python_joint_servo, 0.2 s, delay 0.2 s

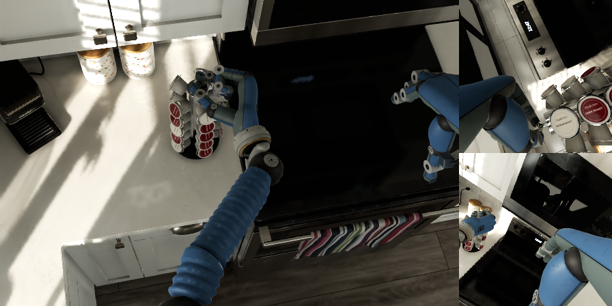R joints 154 32 42 75 -58 -67 26, 746 -343 572, 0 0 -100, 100 0 0, 154, tips 26 -17 196, 37 167 199, 7 168 200, -22 168 194. L joints 105 -6 53 47 33 53 -157, 1068 59 349, 67 72 -17, -74 67 -5, 1, tips 26 -56 197, 29 -93 200, 11 -72 101, -19 -69 90. Torso joints 336. Camera 346 216 1603, 38 -14 -92, -20 -98 7
right.servo_j([2.684, 0.566, 0.734, 1.312, -1.008, -1.168, 0.460])
right.gripper.move(0.154)
right.move_thumb(0.026, -0.017, 0.196)
right.move_index(0.037, 0.167, 0.199)
right.move_middle(0.007, 0.168, 0.200)
right.move_ring(-0.022, 0.168, 0.194)
left.servo_j([1.831, -0.100, 0.932, 0.821, 0.579, 0.918, -2.736])
left.gripper.move(0.001)
left.move_thumb(0.026, -0.056, 0.197)
left.move_index(0.029, -0.093, 0.200)
left.move_middle(0.011, -0.072, 0.101)
left.move_ring(-0.019, -0.069, 0.090)
torso.move(0.336)

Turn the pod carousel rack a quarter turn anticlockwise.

right.servo_j([2.683, 0.566, 0.734, 1.310, -1.007, -1.169, 0.459])
left.servo_j([1.836, -0.087, 0.930, 0.856, 0.571, 0.914, -2.719])
left.gripper.move(0.003)
left.move_thumb(0.026, -0.054, 0.197)
left.move_index(0.029, -0.094, 0.200)
left.move_ring(-0.019, -0.068, 0.090)
